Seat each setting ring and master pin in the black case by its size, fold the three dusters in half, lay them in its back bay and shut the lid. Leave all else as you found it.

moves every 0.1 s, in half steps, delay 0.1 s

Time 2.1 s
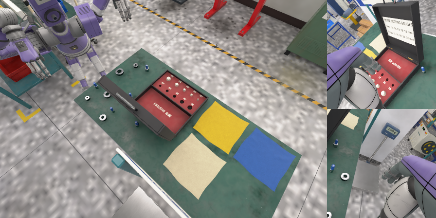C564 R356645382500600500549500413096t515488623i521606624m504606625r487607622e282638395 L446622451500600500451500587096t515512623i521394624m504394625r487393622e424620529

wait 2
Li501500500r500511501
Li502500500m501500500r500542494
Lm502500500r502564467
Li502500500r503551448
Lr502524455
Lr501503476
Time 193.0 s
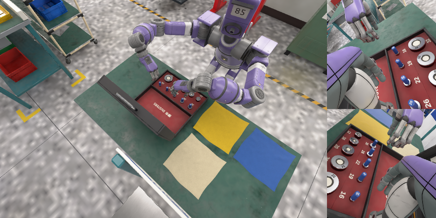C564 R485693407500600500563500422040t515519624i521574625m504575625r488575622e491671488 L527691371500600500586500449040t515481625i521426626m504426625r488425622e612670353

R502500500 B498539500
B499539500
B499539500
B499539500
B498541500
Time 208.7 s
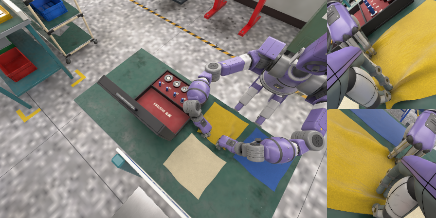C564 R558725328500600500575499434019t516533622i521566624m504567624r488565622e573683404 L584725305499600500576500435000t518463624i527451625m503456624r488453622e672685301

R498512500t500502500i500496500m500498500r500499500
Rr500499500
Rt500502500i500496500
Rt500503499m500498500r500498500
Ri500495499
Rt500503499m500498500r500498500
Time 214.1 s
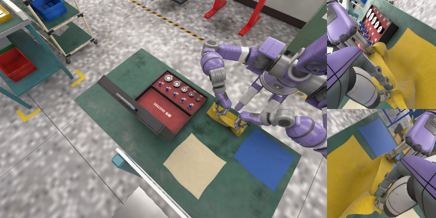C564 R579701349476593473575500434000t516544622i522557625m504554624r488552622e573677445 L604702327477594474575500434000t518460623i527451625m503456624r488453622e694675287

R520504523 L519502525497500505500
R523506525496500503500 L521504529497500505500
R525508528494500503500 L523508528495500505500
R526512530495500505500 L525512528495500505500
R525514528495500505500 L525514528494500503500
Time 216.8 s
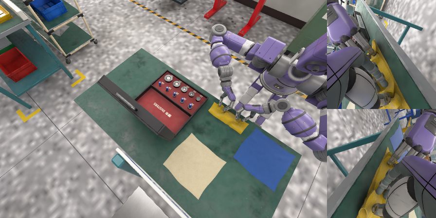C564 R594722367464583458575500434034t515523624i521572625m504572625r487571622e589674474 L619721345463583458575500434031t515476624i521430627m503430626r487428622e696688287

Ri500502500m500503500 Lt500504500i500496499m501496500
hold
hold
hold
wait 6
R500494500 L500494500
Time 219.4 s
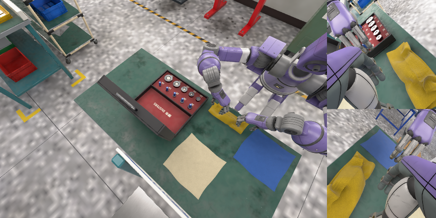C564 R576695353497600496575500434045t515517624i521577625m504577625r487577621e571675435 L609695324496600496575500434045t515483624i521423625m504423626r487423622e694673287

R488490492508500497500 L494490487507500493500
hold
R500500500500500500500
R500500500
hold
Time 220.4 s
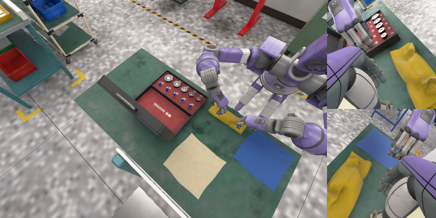C564 R575695352500600501567501426033t515523624i521571625m504571625r487571621e571675433 L609695323500600500583500444032t515477624i521429625m504430626r487429622e693673288

R505514507498532500500t501507498i500496499m500498499r500497500e505500542 L504516510500470502500t501491498i500505499m500503499e519490493
R505514507500534500500t501500500i500500501m499500500e507492541 L506516509500468502500t500499500i500501500m500501500
R507514507500534500500t501506499i500497500m500498500 L506514509500466500500t500491498i500506499m500504499
R507518507500534500500t501511498i500494499m500496500 L506518509500466500500t499502501i500500501m499500500
R506518509500534500500t499500500i500498499m501500500 L504516510500464500500m500499500
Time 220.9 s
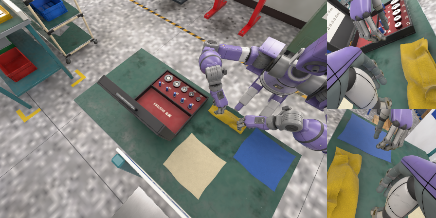C564 R577699354500600501544501410025t516528624i521568625m504569625r487569621e572675441 L610699325500600500595500468022t515470623i521434625m504434625r488431622e697671286

R506518509498534500500t499495501i500501500m500500501 L504516510500466500500
R505518507498534500500i500503501 L504516510500466500500i500499500
R507516507500534498500 L504516510500466500500
R507516507500534500500m500500499 L504516510500466500500
R506516509500534500500 L506518509500466500500
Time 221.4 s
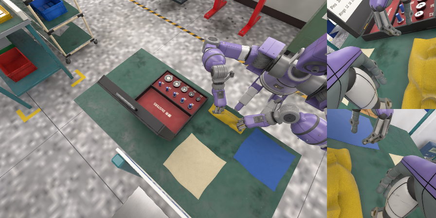C564 R578704356500600500512500401027t515526624i521568625m504568626r487569621e575675450 L611703327499600500600501501026t515474624i521432626m504432625r488431622e698670286

R506516509500532500500 L506516509500466500500e485492507
R506516509500534500500 L504516510500466500500e483490507
R507516507500534500500 L504518510500466500500
R507518507500534500500 L504518510500466500500
R507518507500534500500 L504516510500466500500
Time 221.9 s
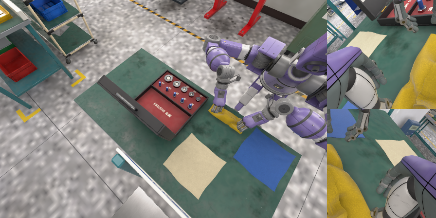C564 R580708358500600500480500402027t515526624i521568625m504568625r487569621e576675455 L612708330499600500595501533026t515474624i521432626m504432625r488431622e693669288

R505522507500532500500 L504522510500468500500
R505534507500530500500 L504536510500470500500
R505544505500522500500 L503544506500478500500
R502546502 L503546504e489518506
R500542500 L500542502e498516500
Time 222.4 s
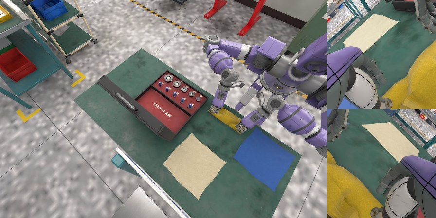C564 R581717360500600500456500410027t515526624i521568625m504568625r487569621e577677455 L613717332499600500583501555026t515474624i521432626m504432625r488431622e687672290

R500532500500500500500 L500534500500500500500
R500522500 L500522500
L500508500
hold
hold
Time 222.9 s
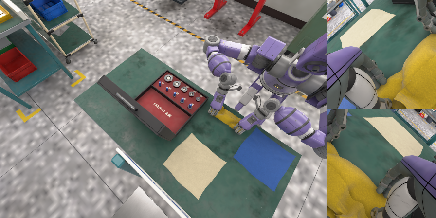C564 R581723360500600500456500410027t515526624i521568625m504568625r487569621e577679456 L613723332499600500583501556026t515474624i521432626m504432625r488431622e686675290

R500500500 L500502500
R500504500 L500504500
R500506500 L500506500
R500506500 L500506500
R500506500 L500508500
R500508502 L500508500
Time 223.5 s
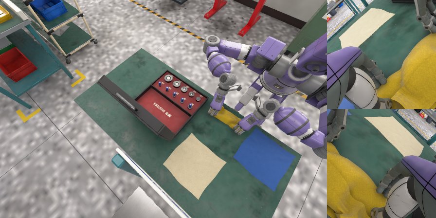C564 R581724360500600500456500410027t515526624i521568625m504568625r487569621e577679456 L613724332499600500583501556027t515474624i521432626m504432625r488431622e686676290

R500508500 L500508500
R500508500
Lt501501500
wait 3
Rt500504500i500495500m500496500r500495500 Lt501497500i500506500m500505500r500505500
L500506498
R500506498i500494500m500496501r500495500 L498506498t501496500i500506500m500505500r500505500
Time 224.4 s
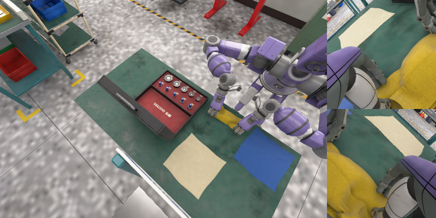C564 R581725360500600500456500410026t515526624i521568626m504568625r487568621e577679456 L613725332499600500583501556025t514474624i521433626m504433625r487432622e686676290

R497508496t500505500i500494499m500496500r500495500 Li500506500m500505500r500505500
Rt501503500i500493500m500495500r500495500 L495506497t501500500i500506500m500505500r500505500
R498506498t501501500i500494500m500495500r500495500 Lt501500500i500506500m500505500r500505500
R497506496i500495500m500495500r500495500 Li500507499m500505500r500505500
Ri500493499m500495500r500495500 L497508496i500507499m500505500r500505500
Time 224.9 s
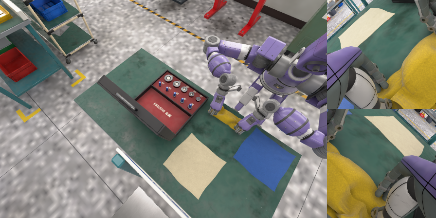C564 R581725360500600500456500410019t515526625i521559626m504560625r487559622e577679456 L613725332499600500583501556018t514475624i521442626m504441625r487441622e686676290

R497506496i500493500m500495500r500495500 L497506496i500507499m500505500r500505500
Ri500494500m500495500r500495500 L497506496m500505500r500505500
R497506496i500494499m500495500r500495500 Li500504500m500505500r500505500
R497508496i500494498m500494500r500495500 L498506498i500503500m500506500r500505500
Rm500494499r500495500 L497506496t500493499i499500500m500501499r500505500
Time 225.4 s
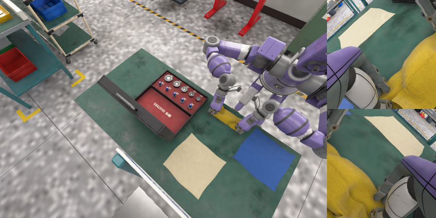C564 R581725359500600500456500410014t515524625i521551626m504553626r487552622e577680455 L612725331499600500583500555012t515477625i521451625m504448626r487448622e686676290

R498506498t500507499i500499500m500496499 L495506497t501488498i499503499m500502498
R498506498t501511498i500499500m500499499 Lt501484497i499504498m500502498
Rt501516497i499496499m500499499 L498506498t501484497i500506498m500503499
Rt501516497i499494498m500498499 L500506498
R500506498t501512497i499495498m500497499
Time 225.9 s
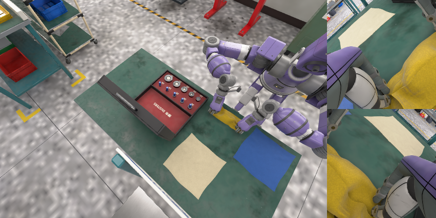C564 R581725358500600500456500410002t515531624i521546624m504549625r487547622e577680455 L612725331499600500583501555000t515468624i520454624m504452624r487453622e686677291

Rt500509497i500496498 Lt501489497i499506497m500503499
Rt500509497m501496499 Lm500504499
hold
hold
L500506498
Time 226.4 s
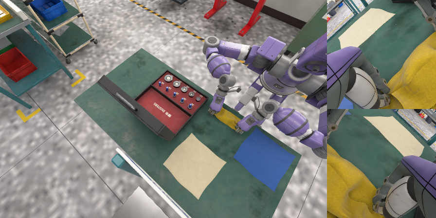C564 R581725358500600500456500410000t516536623i521545623m504547625r487547622e577680454 L612725331499600500583501555000t515467624i521453624m504453625r487453622e686677291

R500500500t500507498i499498499m500500499r500502500 Lt502486496i499507497
R500492500t499497500i501509502m499511501r500508500 L500504498i499508497
R500482500t499485501i501524503m499522501r498527502 L500502498
R500472500t500480502i500528502m500524501r499526500 L500498498
R500466500500498500500t500484501i499519500r501518500 L500496500t502485496m501504499
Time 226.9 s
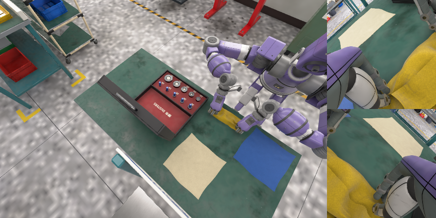C564 R581722358500600500456500410017t515529624i522559626m504562626r486563623e577679454 L612725331499600500583501555000t515468624i521454624m504453625r487453622e686677291

R500460500500492500500i499512499m500511500r502509498 L500492500
R502466500500482500500 L500490500m501504498
R502478502500472500500 L500490500t502484496
R502488502500468500500r500501500 L500492500t502484495
R502492500500466498500 L500492498
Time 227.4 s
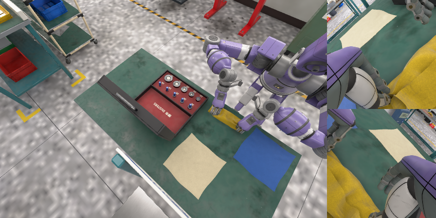C564 R581714359500600500473500404045t515517624i521577625m504577626r488577621e577677456 L612722331499600500583501556000t515467625i521453624m505454625r487453622e686675291

R504492499500466498500 L500490498
R504492501500468500500 L500490498
R504492501500466500500 L500492498
R504492501500466500500 L500492498
R504492499500466500500 L497492496
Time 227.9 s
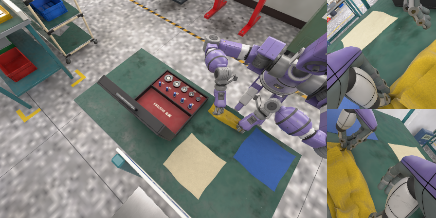C564 R582712359500600500502500400046t515517624i521577625m504577626r488577621e577677456 L612720330499600500583501556000t515467624i521453624m505454625r487453622e686674290

R502492500500466500500 L497492496
R502492502500468500500 L497492496
R504490501500466500500 L499492494
R504490501500466500500 L499492494
R504492499500466500500e493496481 L499492496
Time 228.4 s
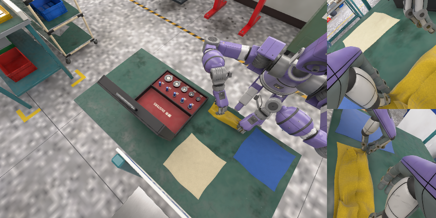C564 R583709359500600499534499406046t515517624i521577625m504577626r488577621e576678453 L611718329499600500583501556000t515467624i521453624m505454625r487453622e687673290

R502492502500468500500 L497492496
R502490502500466500500 L497492496
R504492499502468500500 L499494496
R504494499502474500500 L499494496
R502494500500480500500 L497494496
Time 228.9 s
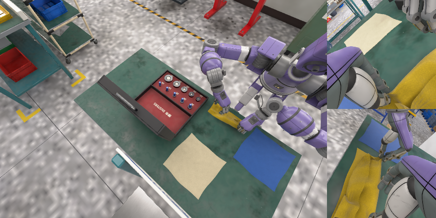C564 R584707359500600500561500421046t515517624i521577625m504577626r488577621e574678447 L611716328499600500583501556000t515467624i521453624m505454625r487453622e687672290

R502496502500484500500
R502498500500488500500 L500498498
R500500500
hold
hold
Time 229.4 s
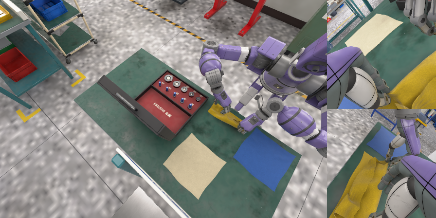C564 R584706359501600500569500428046t515517624i521577625m504577626r488577621e573678444 L610715328499600500583501556000t515467624i521453624m505454625r487453622e687672290

R498502500500508500500t500495500i500505500m500505500r500505500
R498502498500514500500t500493500i500507500m500507500r500507500
R495504497500520500500
R495506497500524500500
R495508497500530500500
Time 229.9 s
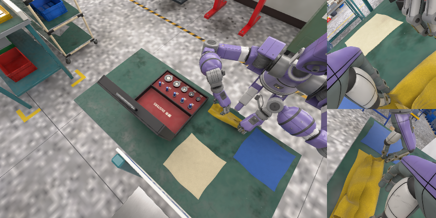C564 R584707359500600500558500419059t515510624i521584625m504584626r488584621e574678447 L610715328499600500583501556000t515467624i521453624m505454625r487453622e687672290

R495506497500532500500r500501500
R493506497500534500500
R493508495500534500500
R493508495500532500500
R495506495500532500500
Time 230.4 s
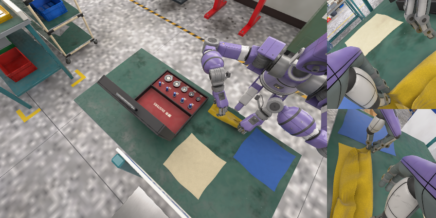C564 R582709357501600500530500405059t515509624i521584625m504584626r488585621e575678451 L610715328499600500583501556000t515467624i521453624m505454625r487453622e687672290

R495506497500532500500
R493508497500534502500e504492511
R493508495500534502500
R495506495498534500500
R495506495498532500500
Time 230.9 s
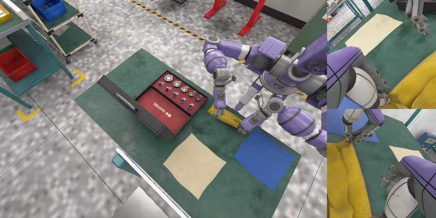C564 R580711356500600500501500400059t515509624i521584625m504584626r488585621e576677453 L610715328499600500583501556000t515467624i521453624m505454625r487453622e687672290

R493508497500532500500
R495508497500532500500
R495506495500534500500
R495506495500534500500
R493508495500532500500
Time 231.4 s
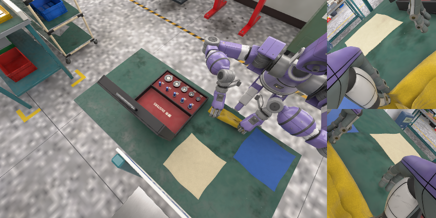C564 R579713355500600500467500406059t515509624i521584625m504584626r488585621e575677452 L610715328499600500583501556000t515467624i521453624m505454625r487453622e687672290

R493514497500532500500
R493522497500530500500
R498534498502520500500
R500540498
R500534500500502500500
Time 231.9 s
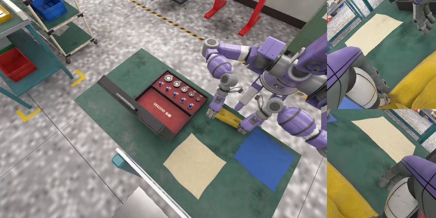C564 R578719354500600501448501414059t515509624i521584625m504584626r488585621e574679449 L610715328499600500583501556000t515467624i521453624m505454625r487453622e687672290

R500526500
R500514500
hold
R500500500
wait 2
R500502500
R500504500
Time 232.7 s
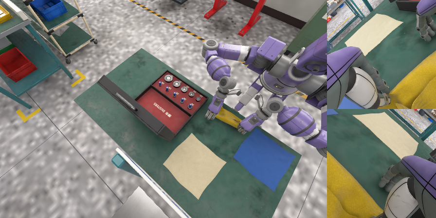C564 R578724354500600500448500415059t515509624i521584625m504584626r488585621e575681449 L610715328499600500583501556000t515467624i521453624m505454625r487453622e687672290

R500506500
R500506500
R500506500
R500506500
hold
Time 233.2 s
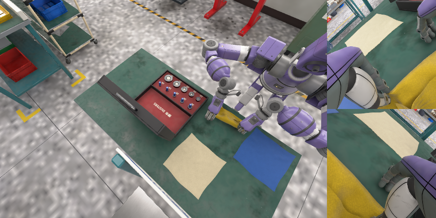C564 R578725354500600500448500415060t515509624i521584625m504584626r488585621e575681449 L610715328499600500583501556000t515467624i521453624m505454625r487453622e687672290

hold
Rt500505500i500495500m500495500r500495500
R498504498
R497504496i500495500m500495500r500495500
R497504494t500505500i500495500m500494500r500495500
R497504494t500505500i500495500m500494500r500495500
R497504494t500501500i500495500m500494500r500495500
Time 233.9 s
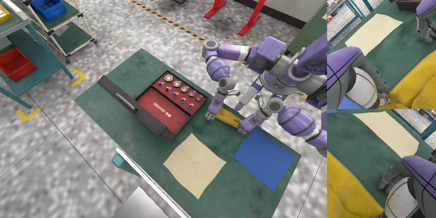C564 R577725354500600500448501415053t515510624i521578626m504579626r488579621e575682449 L610715328499600500583501556000t515467624i521453624m505454625r487453622e687672290

R497504494i500495500m500494500r500495500
R497504494i500495500m500494500r500495500
R497504494i500495500m500494500r500495500
R497504496i500495500m500494500r500495500
R497504496i500494500m500494499r500495500
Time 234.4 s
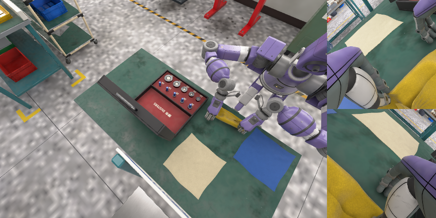C564 R576725352500600500448500415047t515509624i521570626m504571626r488571621e574682447 L610715328499600500583501556000t515467624i521453624m505454625r487453622e687672290

R497504494i500494500m500494499r500495500
R497504494i500494500m500494500r500495500
R497504494i500494500m500495500r500495500
R497504496i500494500m500495500r500495500
R497504496i500493499m500495500r500495500
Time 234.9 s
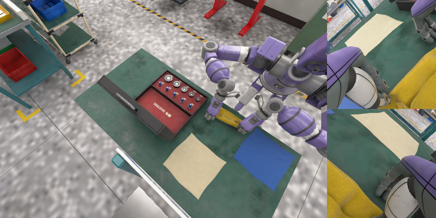C564 R575725351500600500448500415039t515509624i521562626m504562625r488563622e574682446 L610715328499600500583501556000t515467624i521453624m505454625r487453622e687672290

R497504494i500493499m500495500r500495500
R497504494i500493499m500495500r500495500
R497504494i500495500m500495500r500495500
R497504494i500495500m500495500r500495500
R497504494i500495500m500495500r500495500
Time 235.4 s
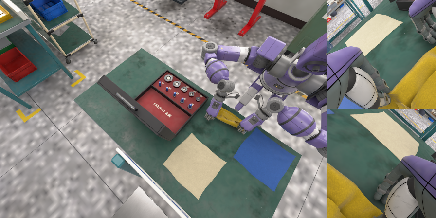C564 R575725350501600500448501415031t515507624i521553625m504555625r488555622e573683445 L610715328499600500583501556000t515467624i521453624m505454625r487453622e687672290

R497504494i500495499m500495500r500495500
R497504494m500494500r500495500
R497504494t501514500i499497499m501498499r500496500
Rt501519499i499495498m501498498
Rt501522498i499494497m501497498
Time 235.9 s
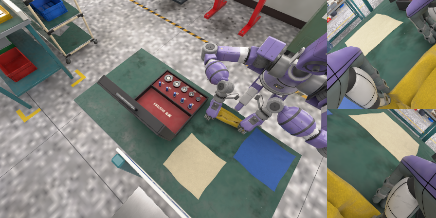C564 R574725348500600500448501415022t515510624i521547624m504548625r488548622e573683444 L610715328499600500583501556000t515467624i521453624m505454625r487453622e687672290

Rt501519498m500496499
Rt500506500i501503501m500502501
Rt500505500i500503502m500502501
Rt500510498i500500501m500501500
Rt501512497i499496498m500497499
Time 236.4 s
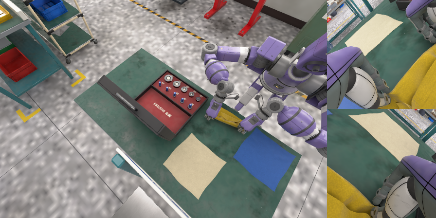C564 R574725348500600500448501415005t515526624i521544623m504547624r488547622e573683443 L611715328499600500583501556000t515467624i521453624m505454625r487453622e687672290

Rt500503500i501503501m500500501
Rt500502501i501503502m500502501
Rt500507499i500502501m500501500
Rt501512498i499497499m500498499
Rm500497499
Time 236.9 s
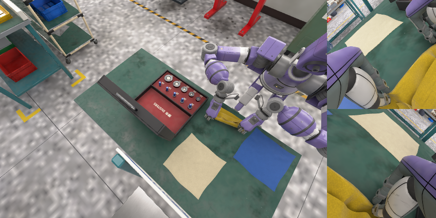C564 R574725348500600500448500415000t515531624i521544623m504547625r488547622e573683443 L611715328499600500583501556000t515467624i521453624m505454625r487453622e687672290

hold
Rm500498499
Rt501509497
Rt501514495i500495497m500496498 Lt502482494i499510496m500504498
Rt501515495i500494497
hold
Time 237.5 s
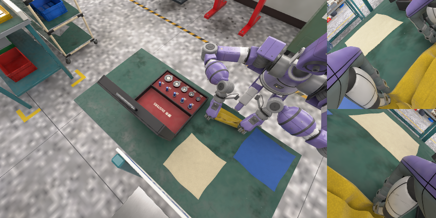C564 R574725348500600500448500415000t515535623i520544623m504546624r488547622e573683444 L610715328499600500583501556000t515467624i521453624m504454625r487453622e687672290

Lt502481494
R500500500 L498498500
R500492500 L498492498502498500500
R500482500 L495486497
R502474500 L493480495500496498500
R502466502 L493474493
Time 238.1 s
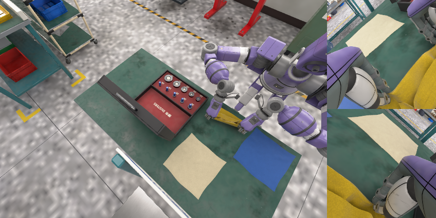C564 R574722348500600500448500415000t515536623i522544623m504546624r488547622e573682443 L610713327500600500582500557000t515466624i521453625m504454625r487453622e687671290

R502462502 L493472493500496500500
R502460502 L491472493500496500500e495478505
R500460500 L491472493500496500500
R498460500 L493472493500496500500
R500458498 L492470491
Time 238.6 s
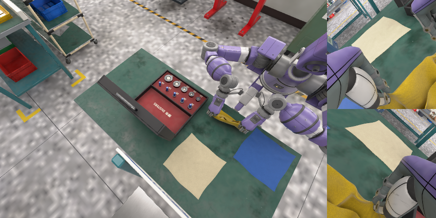C564 R574711349500600500448500415000t515536623i522544623m504546624r488547622e573679442 L607704325500600500580500560000t515466624i521453625m504454625r487453622e685665292

R499458496 L492468491500498500500
R497460496 L492470491500498500500
R495460497 L492472491500498500500
R495460497 L493472493500498500500
R497460494 L493470493
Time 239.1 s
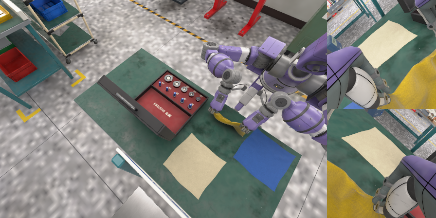C564 R574700348500600500448500415000t515536623i522544623m504546624r488547622e572676440 L605697323500600500579500561000t515466624i521453625m504454625r487453622e685662293

R497462494 L492472491500498500500
R495462497 L492472491
R497468496 L495474493
R497474496e499484494 L495480495
R498480498 L497488496500498500500e501484504
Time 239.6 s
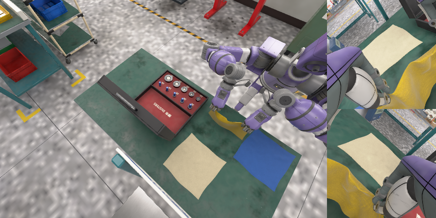C564 R573691347500600500448500415000t515536623i522544623m504546624r488547622e571673436 L604689321500600500578500562000t515466624i521453625m504454625r487453622e684659294

R498488498 L498492498e499488504
hold
R500500500
hold
hold
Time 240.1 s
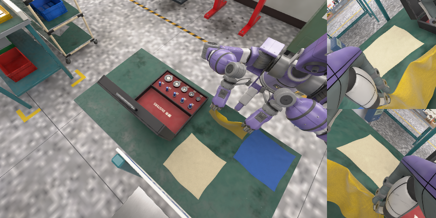C564 R572689346500600500448500415000t515536623i522544623m504546624r488547622e571671435 L603688321500600500578500563000t515466624i521453625m504454625r487453622e684657294

hold
hold
hold
hold
hold
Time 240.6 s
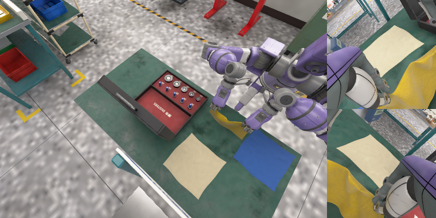C564 R573689347500600500448500415000t515536623i522544623m504546624r488547622e571671435 L603688321500600500578500563000t515466624i521453625m504454625r487453622e684657294

hold
hold
hold
hold
hold
